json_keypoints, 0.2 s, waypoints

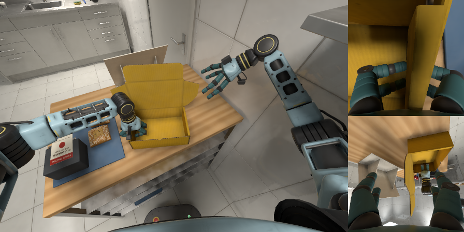R 566 -194 1122, 14 73 -67, -98 21 2, 112, tips 19 -66 131, 19 66 131, -19 66 131, -19 -66 131. L 482 142 901, 0 0 -100, -2 100 0, 4, tips 19 16 108, 19 -5 107, -19 -6 107, -19 15 108. Base. Head -6 52. Camera 129 -9 1481, 61 -6 -79, -11 -99 0
{"right": {"points": [549.6, -281.4, 1203.0, 630.5, -207.6, 1120.9, 501.6, -180.4, 1124.1], "thumb": [18.8, -66.2, 130.7], "index": [18.6, 66.3, 131.1], "middle": [-18.6, 66.2, 131.2], "ring": [-18.6, -66.0, 130.8]}, "left": {"points": [481.8, 142.1, 1021.5, 481.4, 153.7, 901.4, 481.8, 129.4, 901.5], "thumb": [18.6, 15.9, 108.0], "index": [18.6, -4.6, 106.9], "middle": [-18.6, -5.6, 106.6], "ring": [-18.6, 14.8, 107.8]}, "base": [0.0, 0.0, 0.000], "head": [-0.106, 0.907]}

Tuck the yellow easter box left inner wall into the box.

{"right": {"points": [550.0, -280.9, 1202.9, 630.9, -207.0, 1120.8, 502.1, -179.9, 1123.9], "thumb": [18.7, -66.0, 131.3], "index": [18.6, 66.7, 131.7], "middle": [-18.6, 66.3, 131.2], "ring": [-18.6, -66.2, 131.5]}, "left": {"points": [482.0, 141.7, 1038.0, 481.6, 154.4, 918.0, 482.2, 127.9, 918.1], "thumb": [18.6, 18.0, 108.0], "index": [18.6, -6.6, 106.9], "middle": [-18.6, -7.6, 106.6], "ring": [-18.6, 16.8, 107.9]}}
